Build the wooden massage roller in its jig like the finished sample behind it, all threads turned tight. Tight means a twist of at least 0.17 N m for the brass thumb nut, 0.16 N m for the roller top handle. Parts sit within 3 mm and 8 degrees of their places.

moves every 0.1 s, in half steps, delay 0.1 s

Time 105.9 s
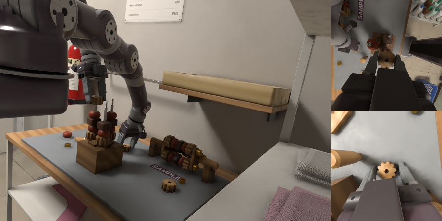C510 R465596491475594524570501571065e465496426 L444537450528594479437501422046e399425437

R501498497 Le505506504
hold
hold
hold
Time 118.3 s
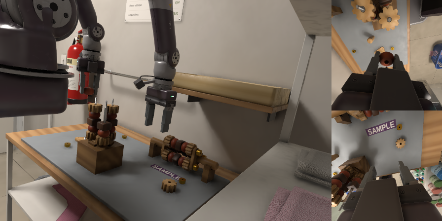C510 R504555428499600501576502435065e485438400 L434531464500600502411501454040e400419434

R561602465499476496500 L586456401496512498500
R545596473501480497500 L578466408496510498500
R527582482501482497500 L565478421497508499500
R513564491501486497500 L550490441499506498500
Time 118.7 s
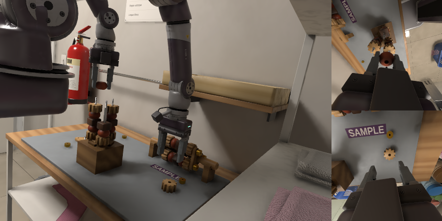C510 R516575421499600500585501448065e496455401 L451523444500600501408501461040e405417424

R505542497501492497500 L531502463
R498524501501496497500 L514506481
hold
L498500497
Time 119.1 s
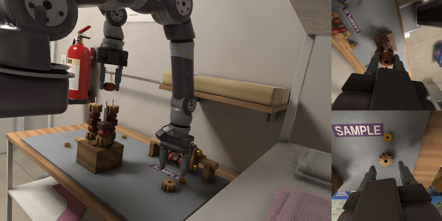C510 R517583420500600500588500452065e498460402 L457523437501600501407501463040e408419422

hold
hold
hold
hold
L497498502
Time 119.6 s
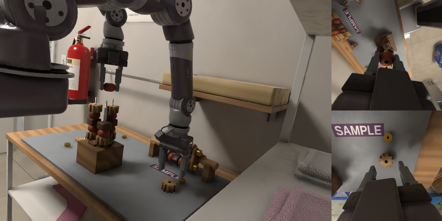C510 R517583420500600500588500452065e498460402 L457523437501600500407501463040e408419422

R496498501
L496498501
hold
hold
hold
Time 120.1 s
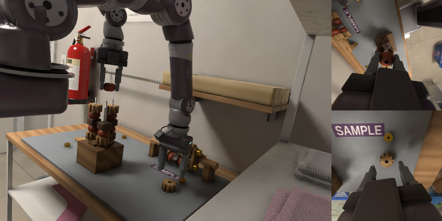C510 R517583421500600500588500452065e498460402 L457523437501600500407501463040e408419422

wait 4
R498508501 L494504506
R498520501 L489512512500502500500
R498534501 L488528515
R498540501 L490542514
R497542499 L494548509
